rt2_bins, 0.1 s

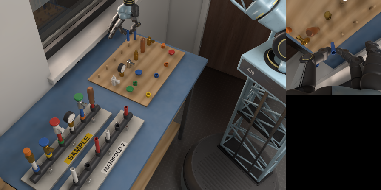R 275 -776 133, 4 -1 -100, 94 -35 5, 8, tips 0 -17 175, 30 103 172, 0 14 178, -30 97 175. Base. Camera 1024 362 1154, -40 -52 -75, -81 59 2

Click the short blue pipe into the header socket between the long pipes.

0 140 140 133 128 128 128 255 128 128 128 128 128 128 128 128 128 128 128 128 128 128 128
